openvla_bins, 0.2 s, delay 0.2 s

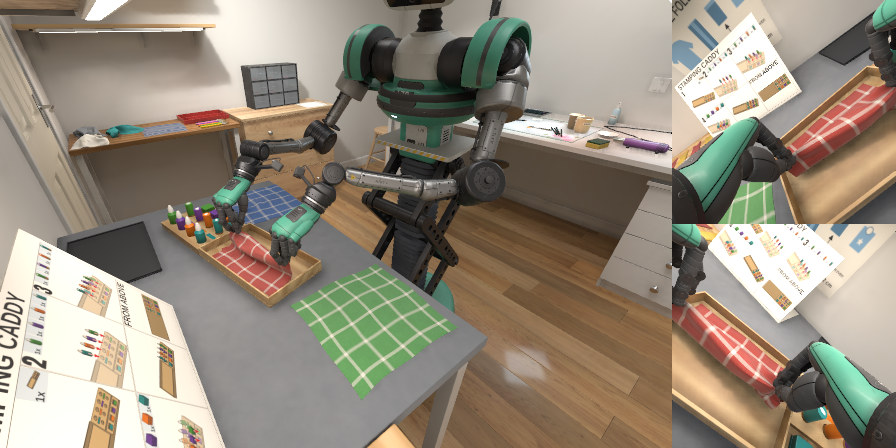R -271 13 847, -1 92 40, -55 32 -77, 0, tips 14 40 123, 22 47 124, 5 48 124, -10 43 56, -22 41 51. L -119 79 725, -12 87 47, 75 -23 62, 0, tips 13 -43 124, 23 -44 123, 7 -52 126, -10 -43 56, -22 -42 51. Base. Camera 512, -2 -85 -52

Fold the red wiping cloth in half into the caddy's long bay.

133 130 135 125 128 128 0 128 128 128 128 128 128 128 128 128 128 128 128 128 128 128 132 130 135 127 127 129 0 128 128 128 128 128 128 128 128 128 128 128 128 128 128 128 128 128 128
